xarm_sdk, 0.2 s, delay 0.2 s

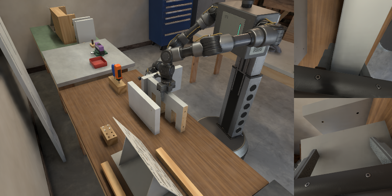R 677 -118 99, 51 86 0, 0 0 -100, 109. L 630 120 141, 0 1 -100, -98 -21 0, 35. Base. Camera 1104 1109 937, -27 -76 -59, -94 34 -1
right.set_servo_cartesian([677.3, -117.7, 99.2, -90.1, 0.0, -30.9])
right.set_gripper_position(843)
left.set_servo_cartesian([630.3, 119.8, 140.9, -180.0, 0.6, -78.0])
left.set_gripper_position(270)
base.move(0.0, 0.0, 0.0)

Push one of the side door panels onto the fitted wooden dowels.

right.set_servo_cartesian([671.6, -92.7, 101.6, -91.7, -1.0, -28.8])
right.set_gripper_position(850)
left.set_servo_cartesian([632.6, 104.3, 141.4, -179.6, 0.0, -78.6])
left.set_gripper_position(5)
base.move(0.1, 0.0, 0.0)
